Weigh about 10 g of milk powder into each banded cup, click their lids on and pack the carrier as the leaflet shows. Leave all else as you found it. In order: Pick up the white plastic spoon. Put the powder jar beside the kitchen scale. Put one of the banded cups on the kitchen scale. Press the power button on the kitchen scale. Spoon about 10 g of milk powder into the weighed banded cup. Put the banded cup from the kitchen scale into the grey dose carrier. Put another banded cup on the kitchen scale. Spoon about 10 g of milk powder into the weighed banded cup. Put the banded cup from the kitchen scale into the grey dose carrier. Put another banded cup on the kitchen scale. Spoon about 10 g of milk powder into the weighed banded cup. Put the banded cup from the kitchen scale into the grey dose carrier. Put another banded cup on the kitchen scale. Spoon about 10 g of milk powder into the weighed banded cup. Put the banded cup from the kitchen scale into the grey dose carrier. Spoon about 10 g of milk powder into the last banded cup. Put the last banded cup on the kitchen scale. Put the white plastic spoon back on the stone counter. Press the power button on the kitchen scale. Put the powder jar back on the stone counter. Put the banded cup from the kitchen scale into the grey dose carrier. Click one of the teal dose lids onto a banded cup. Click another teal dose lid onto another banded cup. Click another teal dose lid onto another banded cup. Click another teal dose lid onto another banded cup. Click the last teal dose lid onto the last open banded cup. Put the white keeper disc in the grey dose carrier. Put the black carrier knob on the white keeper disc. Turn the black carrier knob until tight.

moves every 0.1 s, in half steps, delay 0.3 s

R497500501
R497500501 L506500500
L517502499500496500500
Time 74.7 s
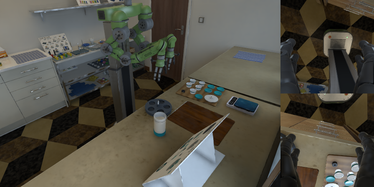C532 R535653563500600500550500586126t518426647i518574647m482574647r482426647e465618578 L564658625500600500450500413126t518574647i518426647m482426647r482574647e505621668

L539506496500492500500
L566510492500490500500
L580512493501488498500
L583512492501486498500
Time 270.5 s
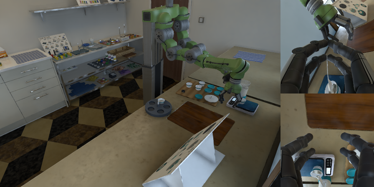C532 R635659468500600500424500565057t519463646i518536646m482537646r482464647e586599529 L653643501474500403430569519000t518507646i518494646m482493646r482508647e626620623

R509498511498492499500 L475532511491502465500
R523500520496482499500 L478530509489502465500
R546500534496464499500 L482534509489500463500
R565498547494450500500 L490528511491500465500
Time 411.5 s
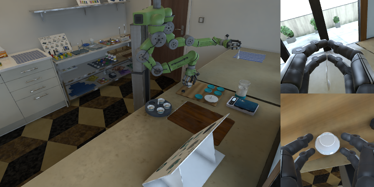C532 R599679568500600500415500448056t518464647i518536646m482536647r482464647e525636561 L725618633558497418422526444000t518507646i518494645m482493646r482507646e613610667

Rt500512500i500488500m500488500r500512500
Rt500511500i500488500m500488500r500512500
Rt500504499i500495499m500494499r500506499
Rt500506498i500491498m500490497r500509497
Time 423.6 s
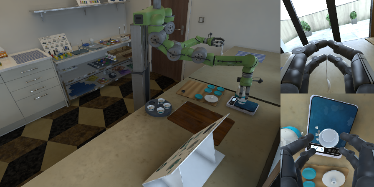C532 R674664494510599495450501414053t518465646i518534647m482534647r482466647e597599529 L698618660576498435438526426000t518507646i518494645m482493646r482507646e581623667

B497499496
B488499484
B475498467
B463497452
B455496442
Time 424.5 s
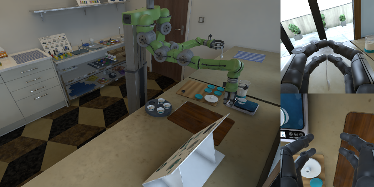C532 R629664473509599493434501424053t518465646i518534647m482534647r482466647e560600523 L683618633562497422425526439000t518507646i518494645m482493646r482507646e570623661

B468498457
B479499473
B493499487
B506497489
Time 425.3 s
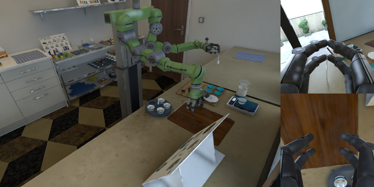C532 R578664457508599490420500440053t518465646i518534647m482534647r482466647e521599519 L666618601544497410414526457000t518507646i518494645m482493646r482507646e562623652

B546482439
B546481438
B544482442
B539485448
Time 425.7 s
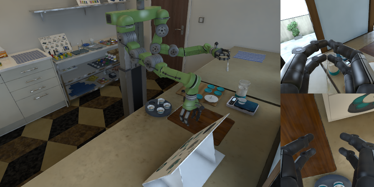C532 R558665426506599490411501454053t518465646i518534647m482534647r482466647e512599497 L668619554529498404408526472000t518507646i518494645m482493646r482507646e573623622

B532488457
B522492470
B511496484
hold
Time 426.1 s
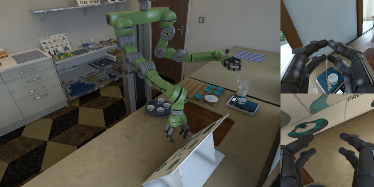C532 R534665400504599489405501469053t518465646i518534647m482534647r482466647e499599479 L662619509514498401404526486000t518507646i518494645m482493646r482507646e579623592

hold
hold
hold
hold
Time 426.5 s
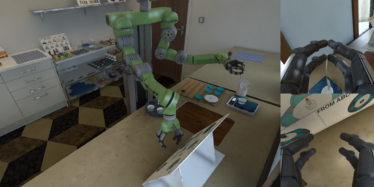C532 R529664397504599489404501471053t518465646i518534647m482534647r482466647e496600476 L660618503511497401404526489000t518507646i518494645m482493646r482507646e579623587

hold
hold
hold
hold
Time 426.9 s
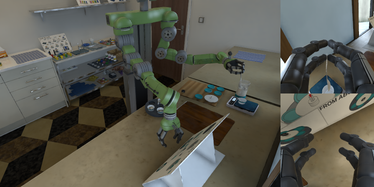C532 R529665397504599489404501471053t518465646i518534647m482534647r482466647e497599476 L661619502511498401404526489000t518507646i518494645m482493646r482507646e580623587

hold
hold
hold
hold
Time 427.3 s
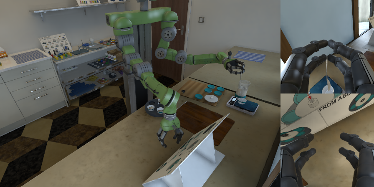C532 R529664398504599489404501471053t518465646i518534647m482534647r482466647e497599476 L661618503511498401404526489000t518507646i518494645m482493646r482507646e580623587

hold
hold
R498496506500502500500i500501500m500501500r500499500 L499496504
R507490517500508500500t500498500i500502500m500502500r500498500 L508494513
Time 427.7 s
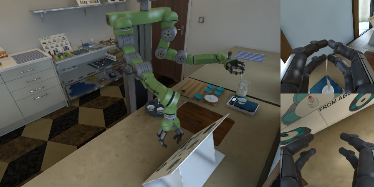C532 R529664397504599489404501471053t518465646i518534647m482534647r482466647e497599476 L661618502511498401404526489000t518507646i518494645m482493646r482507646e580623587

R517482531503518499500 L519488525
R533468553505532497500 L538482544
R548456571505546497500 L556478561
R557452582505552497500m500501500 L565482570500498500500
R558450585507554498500 L566488568
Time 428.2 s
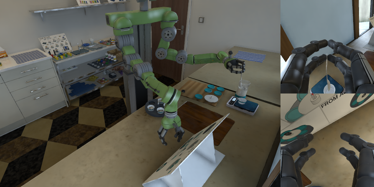C532 R532662402504599490402502481056t518464646i518536647m482536647r482464647e498602480 L664617506511498401404526489000t518507646i518494645m482493646r482507646e583622588

R556450584509554499500 L548494552
R556450584509556499500 L527498532500498500500
R554450583507556498500 L510500514
R553450581507554498500 L499498504
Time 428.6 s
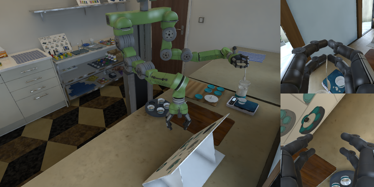C532 R545651419502600492402504520057t518463646i518536647m482536647r482464647e504603490 L678614520511497401404526488000t518507646i518494645m482493646r482507646e595619591

R554448583508554501500
R556450584508556501500e534460530 Le501502498
R557450582506554500500
R552452578506550500500
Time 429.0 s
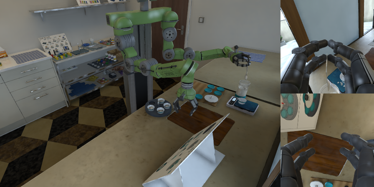C532 R557641436502600495418504558057t518463646i518536647m482536647r482464647e510600497 L681614523512497401404526488000t518507646i518494645m482493646r482507646e596619592

R537464559504538501500
R523476537504526501500
R509488518
R500496506503504499500
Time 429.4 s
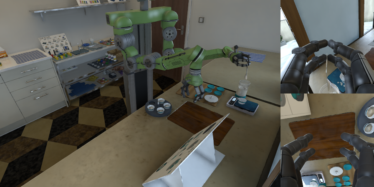C532 R569631453500600498446502584057t518463646i518536647m482536647r482464647e516593504 L681614523512497401404526488000t518507646i518494645m482493646r482507646e596619592

R496498501
hold
hold
hold
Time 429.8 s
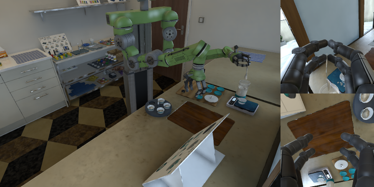C532 R572629457500600500454500589057t518463646i518536647m482536647r482464647e517592504 L680614523512497401404526488000t518507646i518494645m482493646r482507646e596619592

hold
R496500499
L494496500
hold
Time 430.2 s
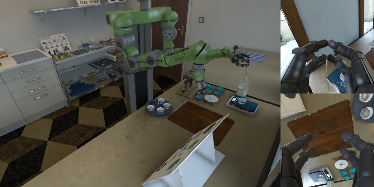C532 R572628457500600500454500589057t518463646i518536647m482536647r482464647e517592504 L681614523512497401404526488000t518507646i518494645m482493646r482507646e596619592

L496498501
hold
L497506501499500502500
L496520499499500504500
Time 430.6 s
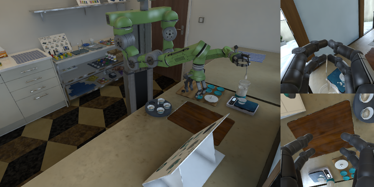C532 R572629456500600500454500589057t518463646i518536647m482536647r482464647e517592504 L680614523512497401404526488000t518507646i518494645m482493646r482507646e595619592

L497542497499500504500
L496562499499500504500
L496574501
L496578501499500502500
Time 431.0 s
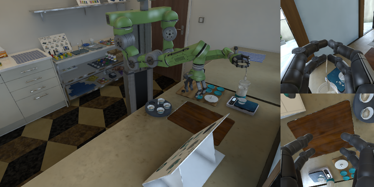C532 R572629456500600500454500589057t518463646i518536647m482536647r482464647e517592504 L680619522512497401404524488000t518507646i518494645m482493646r482507646e595620591

L496574501
L494568500501500496500
L494550500503500486500
L494526500504500474500
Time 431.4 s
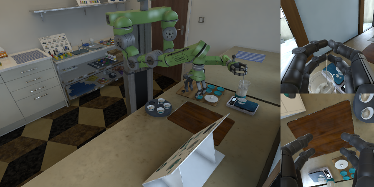C532 R572629456500600500454500589057t518463646i518536647m482536647r482464647e517592504 L680636522512497401403522488000t518507646i518494645m482493646r482507646e596625591

L489512501506500464500
L483510501506500458500
L477510499506500456500
L473506497506500456500
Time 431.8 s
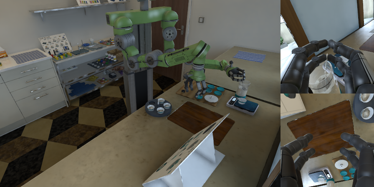C532 R572629456500600500454500589057t518463646i518536647m482536647r482464647e517592504 L679644522511497401409539488000t518507646i518494645m482493646r482507646e597628591

L472498497506500458500
L469484498504500461500
L463482496505500460500
L457492496507500454500
